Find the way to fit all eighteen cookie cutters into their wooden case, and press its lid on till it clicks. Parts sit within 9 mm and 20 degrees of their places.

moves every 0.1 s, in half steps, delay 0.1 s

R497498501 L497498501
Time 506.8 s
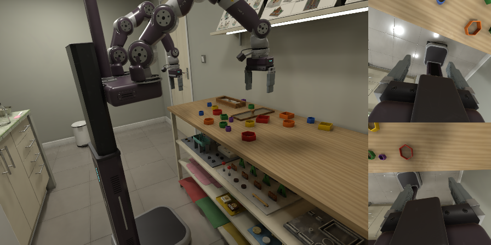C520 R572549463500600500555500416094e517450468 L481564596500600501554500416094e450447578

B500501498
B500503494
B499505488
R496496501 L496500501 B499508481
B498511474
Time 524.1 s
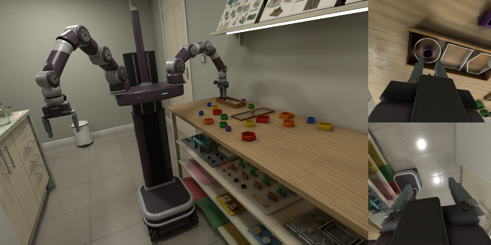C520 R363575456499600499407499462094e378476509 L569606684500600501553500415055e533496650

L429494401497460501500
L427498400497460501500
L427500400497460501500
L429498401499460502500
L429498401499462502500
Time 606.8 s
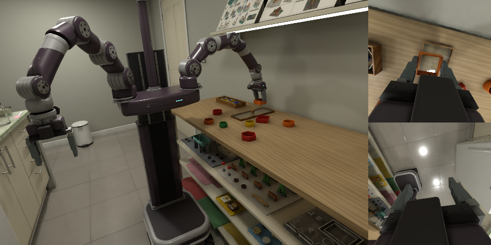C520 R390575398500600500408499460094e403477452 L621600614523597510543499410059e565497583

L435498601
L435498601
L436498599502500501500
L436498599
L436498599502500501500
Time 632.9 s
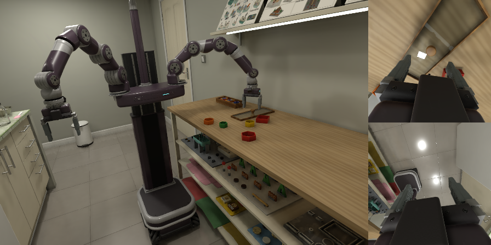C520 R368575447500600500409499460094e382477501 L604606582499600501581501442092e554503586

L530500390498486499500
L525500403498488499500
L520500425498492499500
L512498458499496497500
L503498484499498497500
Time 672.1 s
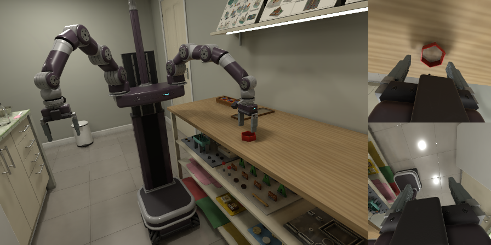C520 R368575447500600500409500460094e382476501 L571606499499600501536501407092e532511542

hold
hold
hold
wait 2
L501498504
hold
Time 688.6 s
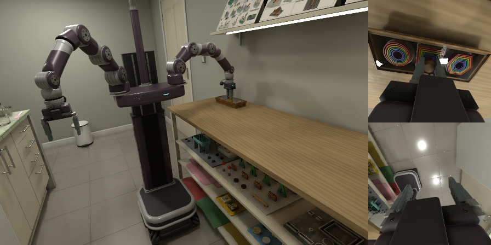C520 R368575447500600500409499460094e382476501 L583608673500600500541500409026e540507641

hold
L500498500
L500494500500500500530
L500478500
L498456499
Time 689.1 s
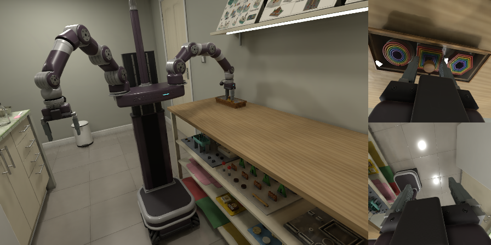C520 R368575447500600500409499460094e382476501 L583606673500600500541500409069e540506640

L490432497
L480418491
Re500498500 L461420483e463434477
L443436475
L439462474
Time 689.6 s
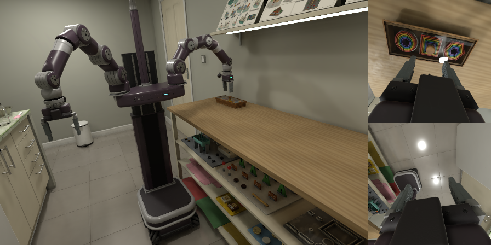C520 R368575447500600500409499460094e382476501 L574588669501600501541500409069e532490636

L448482479
L468496488
hold
L498500499
hold
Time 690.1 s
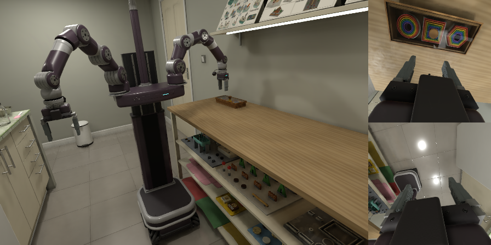C520 R368575447500600500409499460094e382476501 L569587667501600500541500409069e528485634

hold
hold
hold
hold
hold
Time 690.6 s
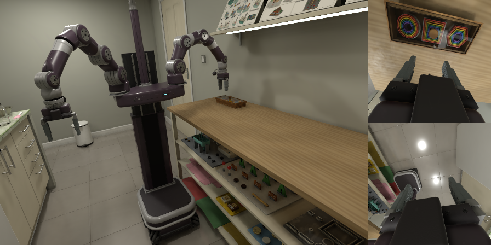C520 R368575447500600500409499460094e382476501 L569587667500600500541500409069e528485634

hold
hold
hold
hold
hold
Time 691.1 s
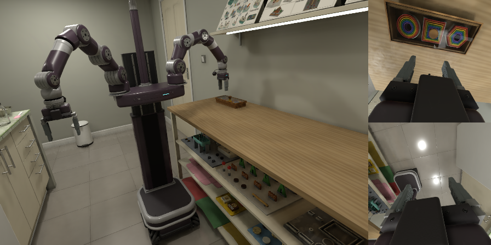C520 R368575447500600500409499460094e382476501 L569587667500600500541500409069e528485634

done
